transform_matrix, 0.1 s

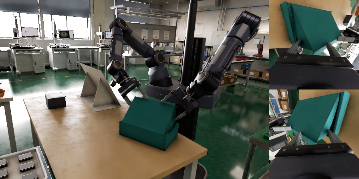R 464 -74 955, -6 68 -73, 6 -73 -69, 92. L 460 99 955, -3 -69 -73, -3 -72 69, 92. Base. Camera 1269 408 1290, -81 -52 -28, -55 84 4
right matrix: 0.997 0.061 -0.057 0.464 0.083 -0.725 0.683 -0.074 0.001 -0.686 -0.728 0.955; gripper: 0.092
left matrix: 0.999 -0.030 -0.029 0.460 -0.041 -0.725 -0.688 0.099 0.000 0.688 -0.725 0.955; gripper: 0.092
base: 0.000 0.000 0.000

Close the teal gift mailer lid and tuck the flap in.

right matrix: 0.984 0.132 -0.121 0.457 0.179 -0.722 0.668 -0.073 0.001 -0.679 -0.734 0.942
left matrix: 0.991 -0.098 -0.088 0.454 -0.132 -0.727 -0.674 0.098 0.002 0.680 -0.734 0.942
